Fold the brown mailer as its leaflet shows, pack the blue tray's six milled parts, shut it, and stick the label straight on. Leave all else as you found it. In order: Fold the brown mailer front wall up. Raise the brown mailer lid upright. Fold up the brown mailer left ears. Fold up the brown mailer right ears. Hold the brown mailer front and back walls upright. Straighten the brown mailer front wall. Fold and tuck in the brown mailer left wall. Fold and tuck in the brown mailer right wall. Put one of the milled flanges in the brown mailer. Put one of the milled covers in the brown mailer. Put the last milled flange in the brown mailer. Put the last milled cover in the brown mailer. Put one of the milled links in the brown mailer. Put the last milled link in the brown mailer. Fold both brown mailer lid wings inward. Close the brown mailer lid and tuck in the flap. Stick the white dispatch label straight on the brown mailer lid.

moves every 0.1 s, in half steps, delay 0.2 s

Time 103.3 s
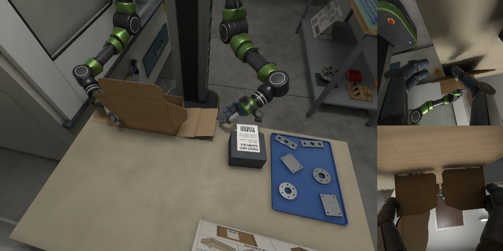C555 R427655383590541483519499598126t500409635i512589637m488590637e419614485 L531660371435574514455477414044t500531646i512470647m488470646e544614458

L472486507483508496500
L484478502474510493500
L487474501467514492500
L487472499463514489500
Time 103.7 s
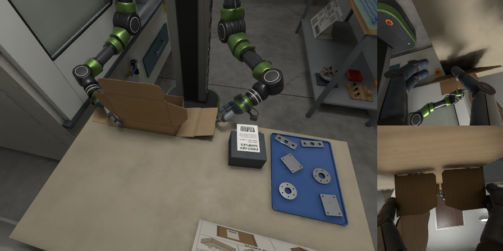C555 R427655383590541483519499598126t500409635i512589637m488590637e419614485 L526659371436576512453473416044t500531646i512470647m488470646e542615461

L484468498459516488500
L480466497454518488500
L476466494450520487500
L472466494447522486500
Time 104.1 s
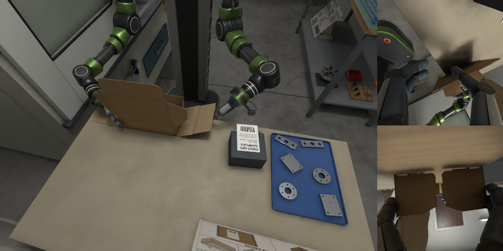C555 R427655383590541483519499598126t500409635i512589637m488591636e419614485 L523653370443582496442456432044t500531646i512470647m488470646e540616467

L469464493445522485500
L474470493454518488500
L486482497473510491500
hold
